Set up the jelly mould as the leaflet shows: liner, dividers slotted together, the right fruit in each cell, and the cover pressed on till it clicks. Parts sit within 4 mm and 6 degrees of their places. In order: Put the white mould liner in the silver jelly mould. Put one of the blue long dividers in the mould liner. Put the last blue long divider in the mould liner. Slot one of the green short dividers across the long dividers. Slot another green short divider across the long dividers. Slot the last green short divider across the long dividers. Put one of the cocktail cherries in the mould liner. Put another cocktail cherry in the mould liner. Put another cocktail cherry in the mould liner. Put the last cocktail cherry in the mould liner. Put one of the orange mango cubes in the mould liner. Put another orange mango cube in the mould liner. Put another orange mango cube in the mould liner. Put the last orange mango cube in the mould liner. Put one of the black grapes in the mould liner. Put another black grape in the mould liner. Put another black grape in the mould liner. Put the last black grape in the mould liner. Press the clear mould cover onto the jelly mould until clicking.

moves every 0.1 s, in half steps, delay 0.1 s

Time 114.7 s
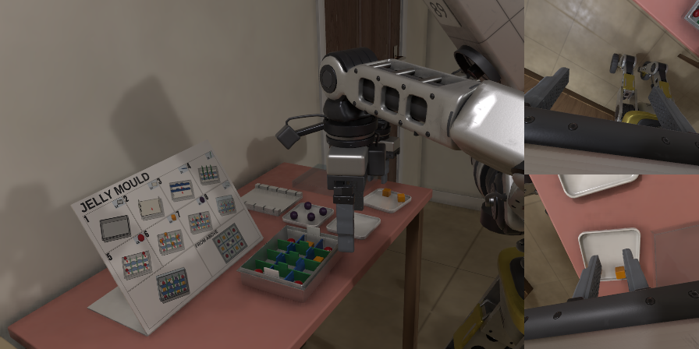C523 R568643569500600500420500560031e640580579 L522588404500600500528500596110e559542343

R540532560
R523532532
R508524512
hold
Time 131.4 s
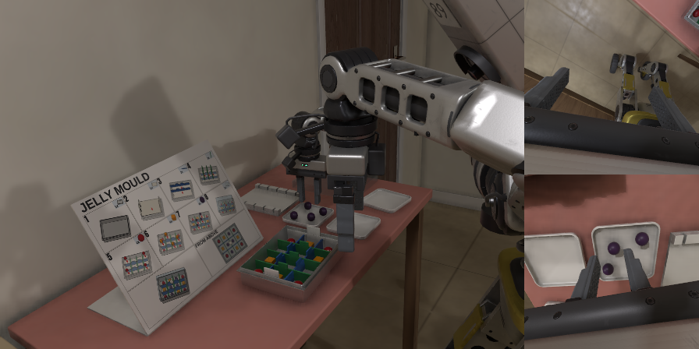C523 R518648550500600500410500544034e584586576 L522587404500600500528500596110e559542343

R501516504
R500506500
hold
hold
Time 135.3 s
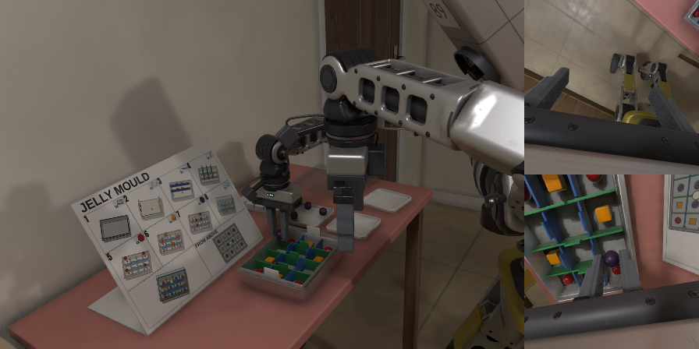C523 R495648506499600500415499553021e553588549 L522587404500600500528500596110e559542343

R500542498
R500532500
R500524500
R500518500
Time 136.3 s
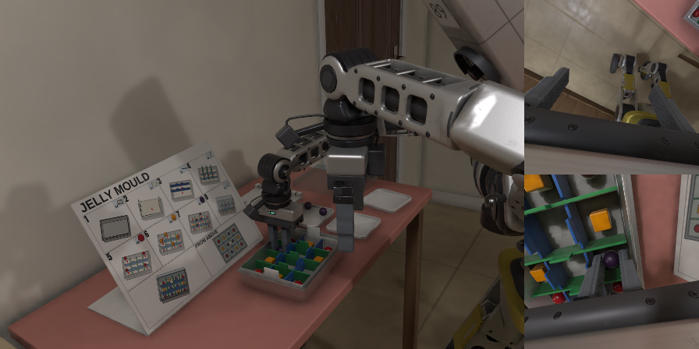C523 R495658506499600500415499553021e553593548 L522587404500600500528500596110e559542343

R500494500
R500482500
R500462500
R500440500
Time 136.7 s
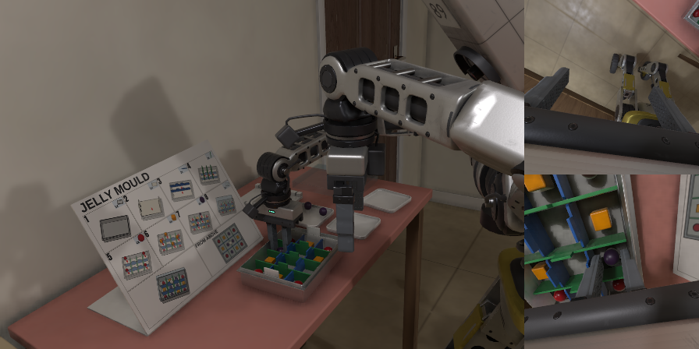C523 R495656506500600500415500553025e553593548 L522587404500600500528500596110e559542343

R504438521498500500509
R510454557500498500500
R518474582500494500500
R522488593500494500500
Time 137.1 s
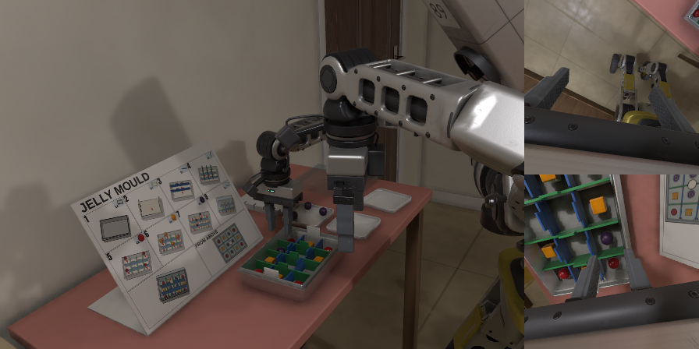C523 R496645512500600500415500553034e555587553 L522587404500600500528500596110e559542343

R521496597500494500500
R521500597500494498500
R521504597500494498500
R521506597500494500500e544494536
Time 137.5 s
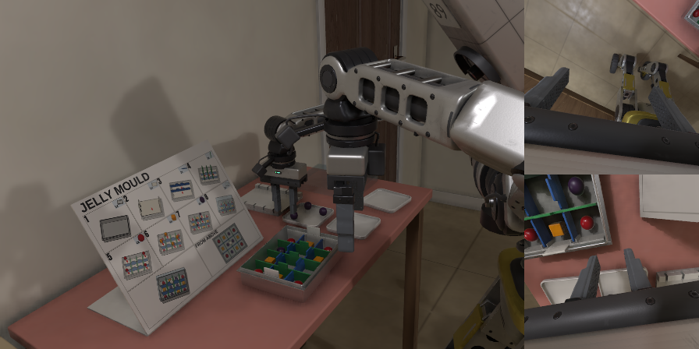C523 R501643533500600500413500549034e566586564 L522587404500600500528500596110e559542343

R521514589500494500500e537496529
R517526576500494498500
R511534553
R507532528
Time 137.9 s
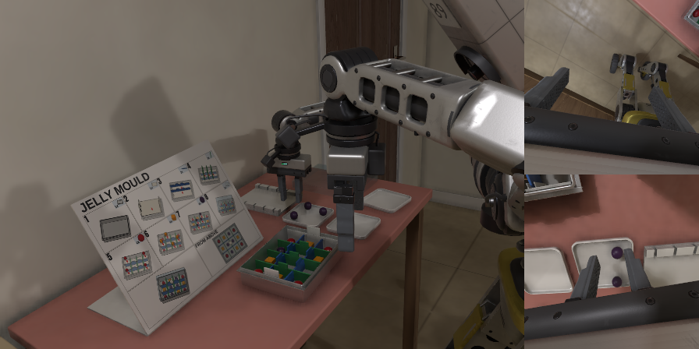C523 R505646552500600500410501545034e574586571 L522587404500600500528500596110e559542343

R503520509
R500508502
hold
hold
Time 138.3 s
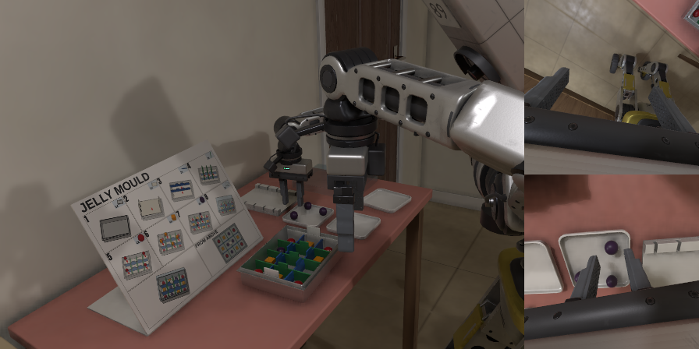C523 R506651555501600500410501544034e575588571 L522587404500600500528500596110e559542343

R500500498
hold
hold
R500500498
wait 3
R500516500500498502500
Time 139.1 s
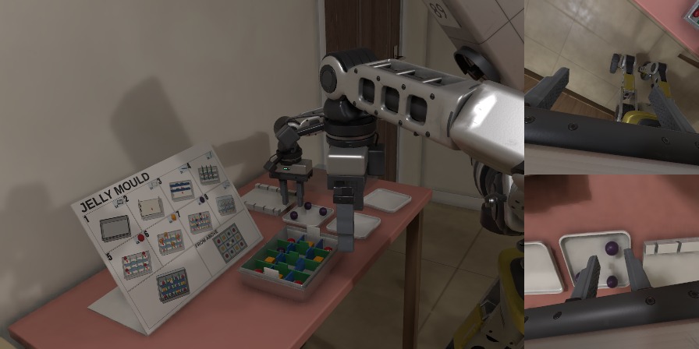C523 R506651555501600500410501544034e575588571 L522587404500600500528500596110e559542343

R500532502
R500542502
R500540500
R500524500
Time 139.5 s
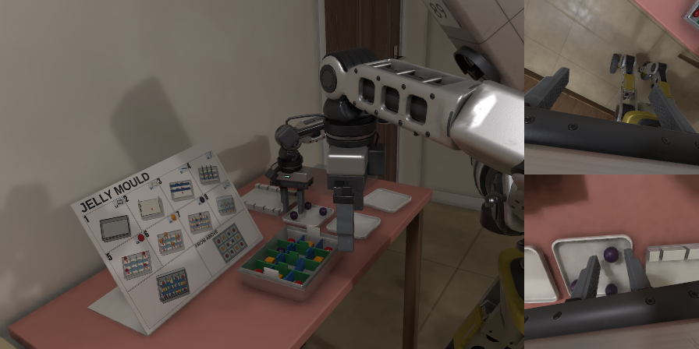C523 R506658555500600500410500544034e575590571 L522587404500600500528500596110e559542343

R500508500
hold
R500500500500500500485
hold
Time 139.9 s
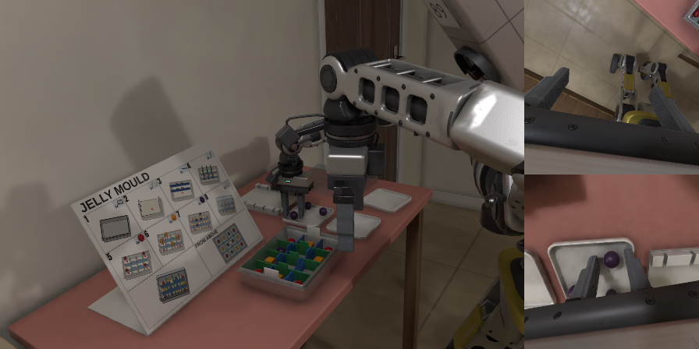C523 R506660555500600500410500544034e575591571 L522587404500600500528500596110e559542343

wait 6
R500500502
hold
hold
hold
R500478500
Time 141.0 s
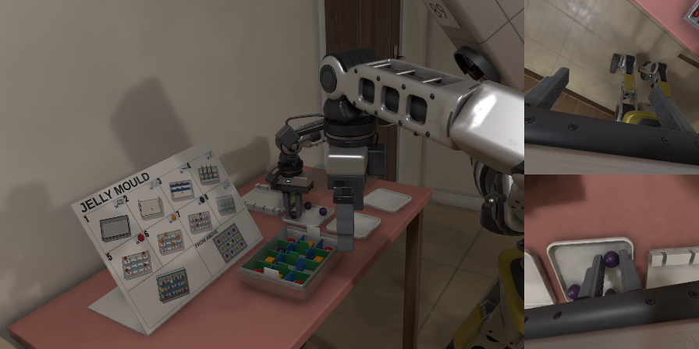C523 R506660556500600500410500544021e575591571 L522587404500600500528500596110e559542343

R501454496
R500432478500502500500
R500426453500504500500
R500444423500506500500
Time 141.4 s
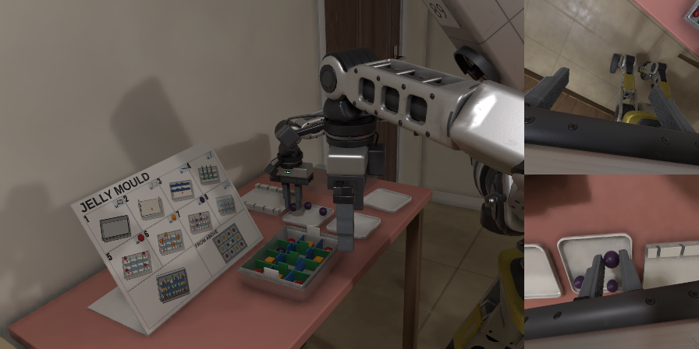C523 R506651554500600500410500544021e576588571 L522587404500600500528500596110e559542343

R500470400500506500500
R501488391500506500500
R502496389500506500500
R500500388500506500500e454500461
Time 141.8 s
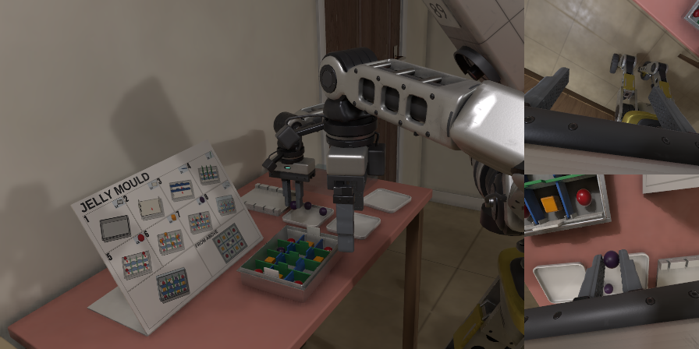C523 R506643534499600500412499548021e570585568 L522587404500600500528500596110e559542343

R499502390498506500500e453500457
R500502396498506500500e455498455
R500500407500504500500e456500451
R500500431500502500500
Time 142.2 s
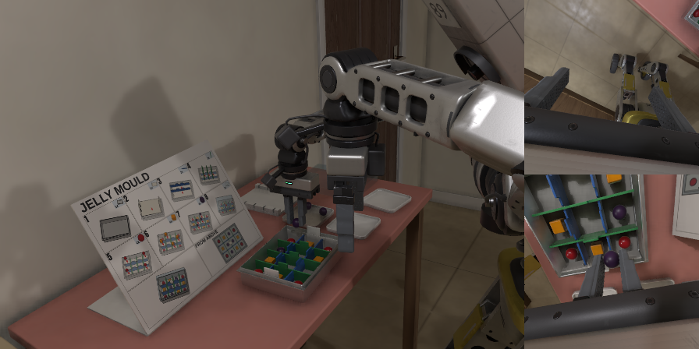C523 R506643510500600500415500552021e560585559 L522588404500600500528500596110e559542343

R501502460
R501502482
R499500494
hold
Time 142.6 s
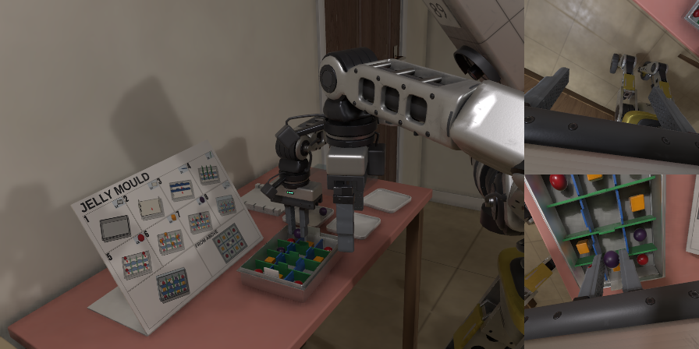C523 R506643500500600500415500553021e555586553 L522587404500600500528500596110e559542343

hold
R500516502
R500536502
R502548502
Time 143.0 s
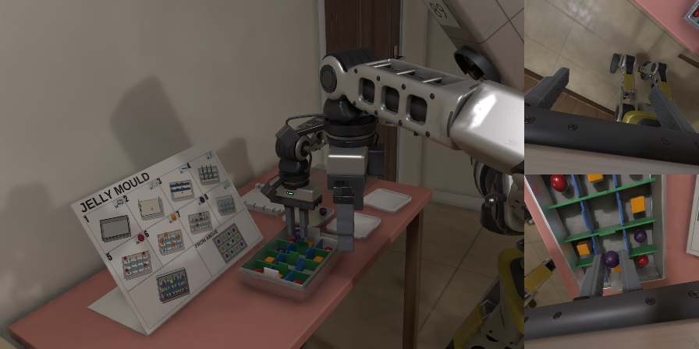C523 R506644499500600500415500553021e555586553 L522587404500600500528500596110e559542343

R500550500
R500542500500502500500
R500532500
R500524500
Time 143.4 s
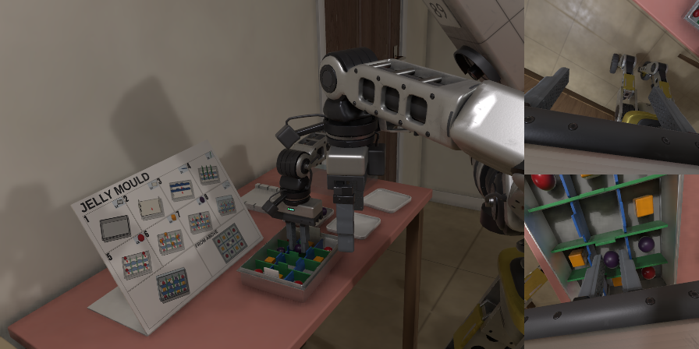C523 R506654500500600500415500553021e555591552 L522587404500600500528500596110e559542343

R500518500
hold
hold
hold
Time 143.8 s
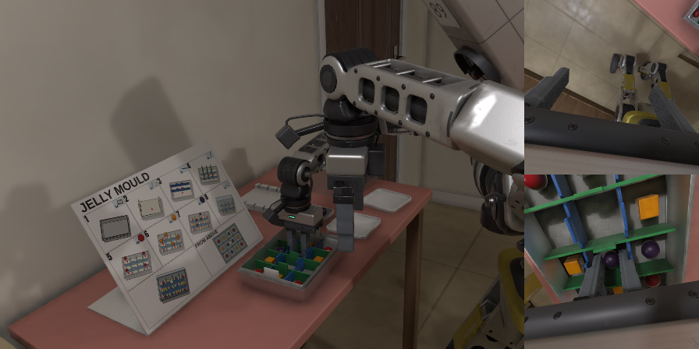C523 R506658500500600500416500554021e556593552 L522587404500600500528500596110e559542343

R500500500500500500504
hold
R500494500
R500482500
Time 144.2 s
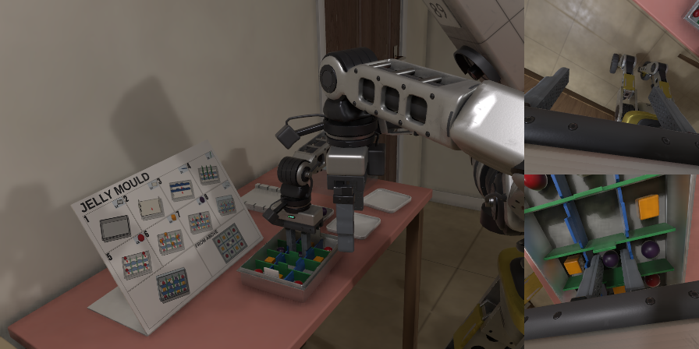C523 R506658500500600500416500554025e556593552 L522587404500600500528500596110e559542343

R500462500
R500438500
R507436519500498500509
R519452552
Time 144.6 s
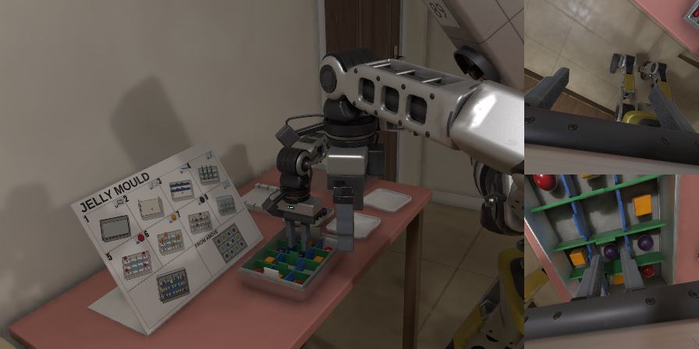C523 R506650500500600500416500554025e555589553 L522587404500600500528500596110e559542343

R528472580500496498500
R532488591500494498500
R534496593500494500500
R534500593500496500500
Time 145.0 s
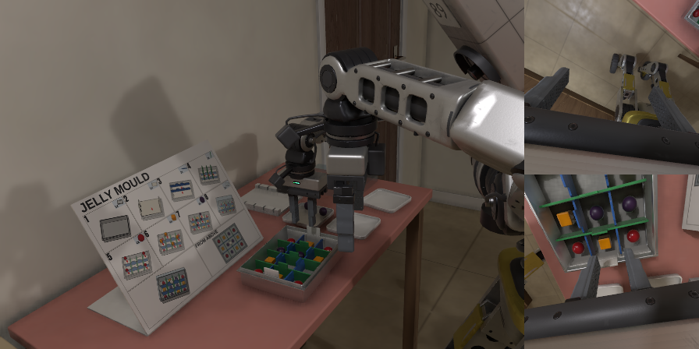C523 R511643515500600500414500551034e565586563 L522587404500600500528500596110e559542343

R534500595502496498500
R534500595502494498500
R534502593500494500500
R534506593500496500500
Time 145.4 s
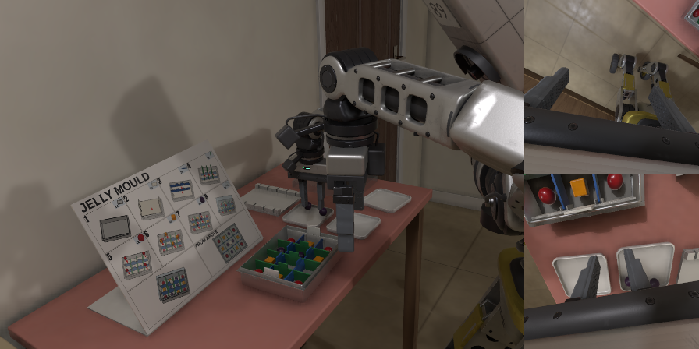C523 R519643536500600500412500548034e580585574 L522587404500600500528500596110e559542343

R531514587500496498500
R525526576500496498500
R517532552500496500500
R510530526
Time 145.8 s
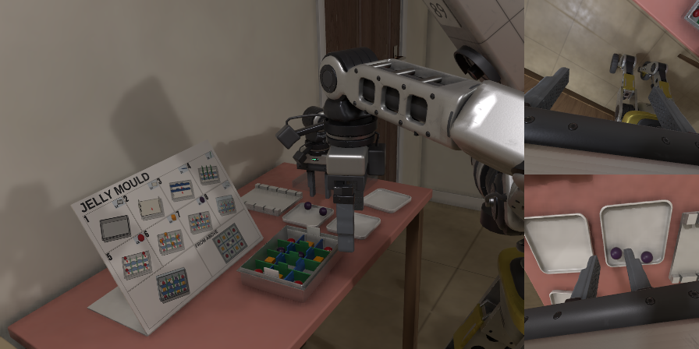C523 R525646554500600500411500545034e593586579 L522587404500600500528500596110e559542343

R503520509
R502510502
Re496492499
hold
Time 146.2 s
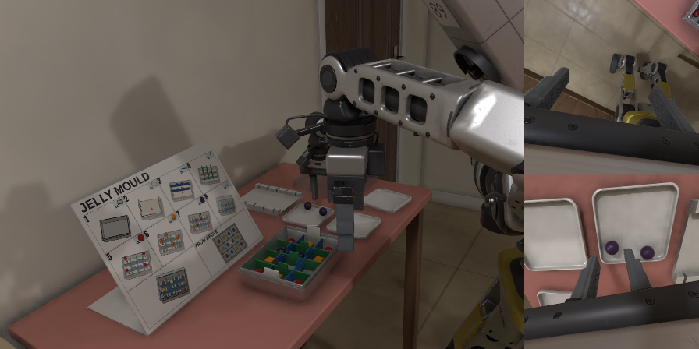C523 R527651558500600500410500544034e595587580 L522587404500600500528500596110e559542343

hold
hold
R498518500
R498534500
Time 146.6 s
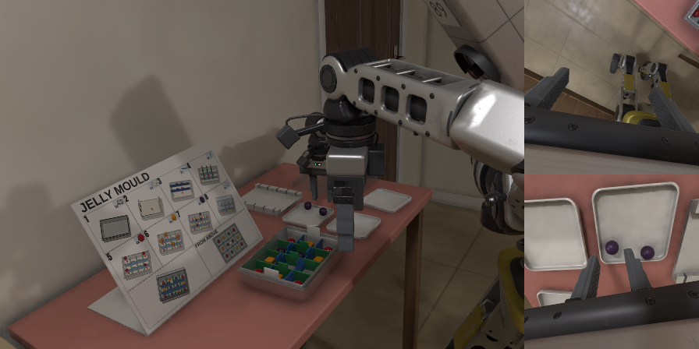C523 R527651558500600500410500544034e595586580 L522587404500600500528500596110e559542343

R500544500
R500540500
R500526500
hold
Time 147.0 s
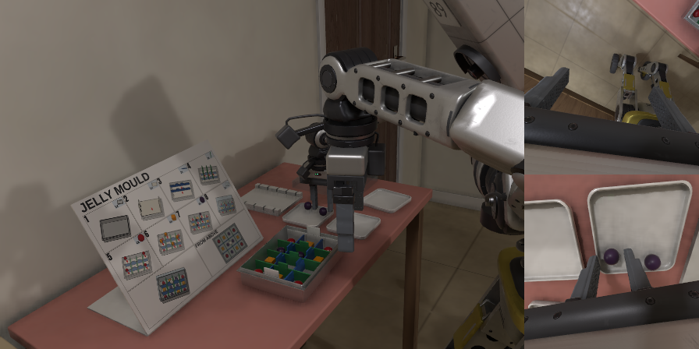C523 R527659558500600500410500544034e594589579 L522587404500600500528500596110e559542343

hold
R500498500500500500485
hold
R500500500
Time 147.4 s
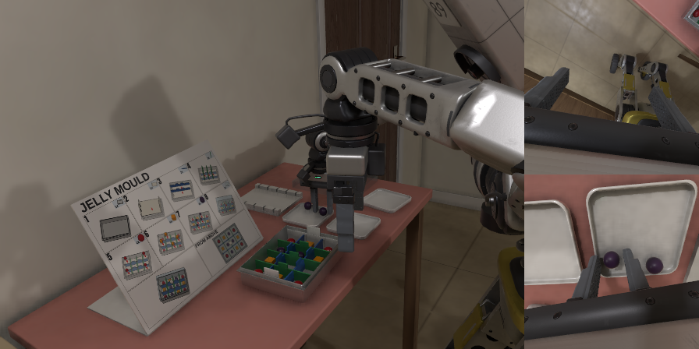C523 R527660558500600500410500544022e594589579 L522587404500600500528500596110e559542343

hold
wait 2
R500478500
R498454498
R493434481500502500500
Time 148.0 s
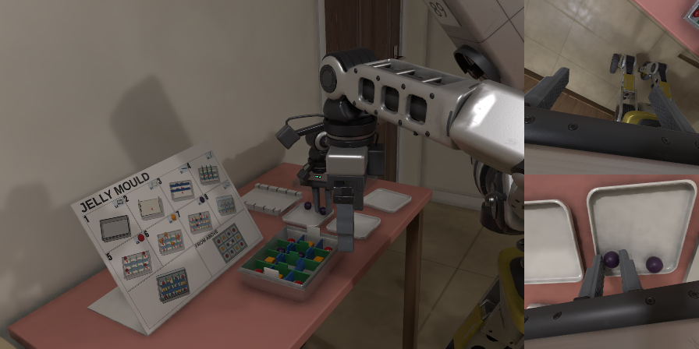C523 R527658558500600500410500544021e594589579 L522587404500600500528500596110e559542343

R485428461500504500500
R473444434500504500500
R466468415500504500500
R462488406500504500500
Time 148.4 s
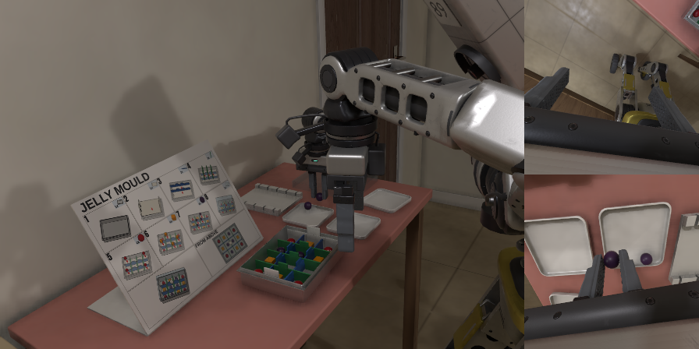C523 R523644550500600500411500546021e589585578 L522587404500600500528500596110e559542343

R460496404500504500500e425498462
R461500402500504500500e425498456
R461500402500504500500e426498450
R462500404500504500500e429502445
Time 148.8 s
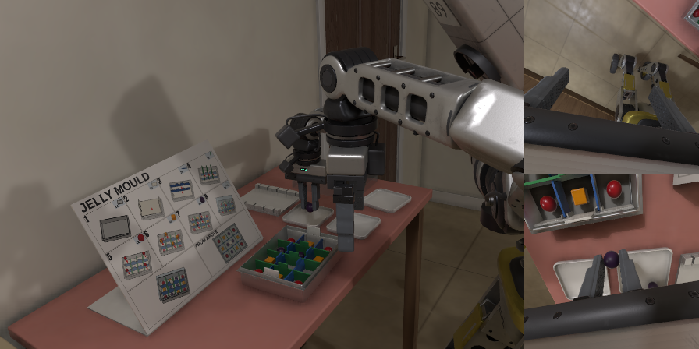C523 R515643528500600500413500548021e574585570 L522587404500600500528500596110e559542343

R462500404500504500500
R462500404500504502500
R460500404500504502500
R463500410
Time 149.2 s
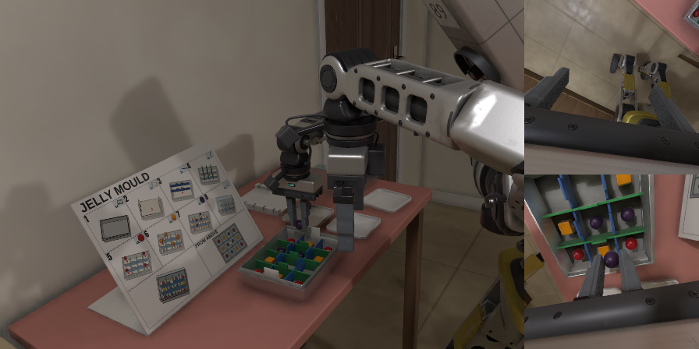C523 R507643507500600501414500551021e559585557 L522587404500600500528500596110e559542343

R469502421498504500500
R478502443
R486502465
R493500484
